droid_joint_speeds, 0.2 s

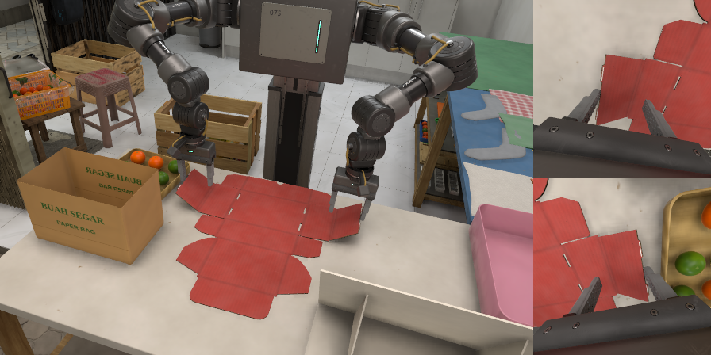R joints 97 24 -122 100 -58 1 -12, 516 -194 831, 1 4 -100, -7 -100 -4, 74. L joints 95 29 -120 93 -61 4 -31, 544 244 832, 0 -4 -100, -7 -100 4, 75. Torso joints 720. Base. Camera 1446 167 1533, -81 -14 -57, -21 98 6

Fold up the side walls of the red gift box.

[-0.16, 0.14, -0.09, -0.09, 0.12, -0.12, -0.23, 0.33, -0.16, 0.11, -0.08, -0.16, 0.14, -0.06, -0.25, 0.32, 0.000, 0.000, 0.000, 0.00]
